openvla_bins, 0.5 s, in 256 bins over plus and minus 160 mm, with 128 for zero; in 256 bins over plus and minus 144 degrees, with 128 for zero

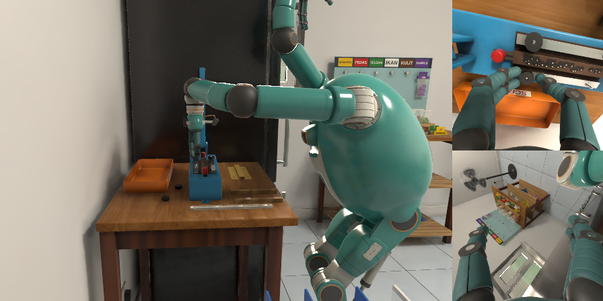R 365 -551 1389, 51 60 61, -72 69 -7, 126, tips 0 -75 146, 12 74 147, -12 74 147. L -108 14 1236, 0 98 21, 21 21 -96, 24, tips 0 21 145, 12 -19 146, -12 -21 146. Base. Camera 381, 1 -98 -21

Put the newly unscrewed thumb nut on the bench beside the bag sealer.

128 128 128 128 128 128 255 128 128 128 128 128 128 128 128 128 127 128 128 128 172 138 54 128 129 128 128 127 128 128 127 128 128 128 128
